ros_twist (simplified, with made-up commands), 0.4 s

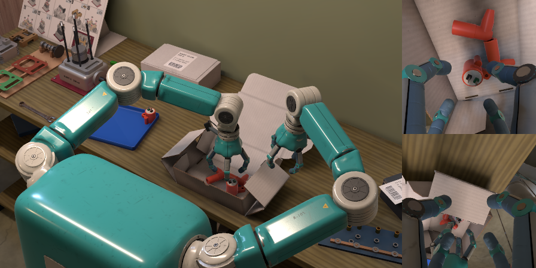R 475 -205 202, -1 17 -99, -91 41 8, 60, tips 0 -37 123, 37 0 123, 0 36 123, -37 0 123. L 463 -38 93, -2 -1 -100, 88 48 -2, 60, tips 0 37 123, 37 0 123, 0 -37 123, -36 0 123. Base. Camera -624 -695 1296, 63 43 -64, 56 -83 -1

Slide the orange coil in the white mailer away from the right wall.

right_twist: {linear: {x: 0.000, y: 0.000, z: 0.000}, angular: {x: 0.00, y: 0.00, z: 0.00}}
right_gripper: {position: 0.059}
right_thumb: {thumb_x: 0.000, thumb_y: 0.000, thumb_z: 0.000}
right_index: {index_x: 0.000, index_y: 0.000, index_z: 0.000}
right_middle: {middle_x: 0.000, middle_y: 0.000, middle_z: 0.000}
right_ring: {ring_x: 0.000, ring_y: 0.000, ring_z: 0.000}
left_twist: {linear: {x: 0.002, y: -0.014, z: -0.024}, angular: {x: 0.00, y: 0.00, z: -0.13}}
left_gripper: {position: 0.060}
left_thumb: {thumb_x: 0.000, thumb_y: 0.000, thumb_z: 0.000}
left_index: {index_x: 0.000, index_y: 0.000, index_z: 0.000}
left_middle: {middle_x: 0.000, middle_y: 0.000, middle_z: 0.000}
left_ring: {ring_x: 0.000, ring_y: 0.000, ring_z: 0.000}
cmd_vel: {linear: {x: 0.000, y: 0.000}, angular: {z: 0.000}}
